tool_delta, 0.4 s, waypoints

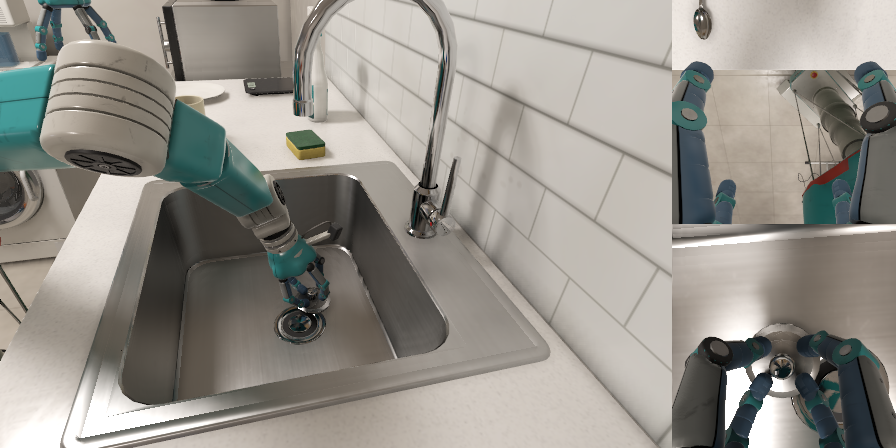R -35 514 556, 37 93 6, -53 27 -80, 31, tips 0 -22 123, 23 0 124, 0 22 123, -22 0 123. L -510 161 870, 0 100 0, 85 0 -52, 126, tips 0 73 123, 73 0 123, 0 -73 123, -73 0 123. Camera 540, 1 55 84, 100 -2 0

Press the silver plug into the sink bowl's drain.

R500500500500500500494t500505500i494500500m500496501r506500500 L500500500
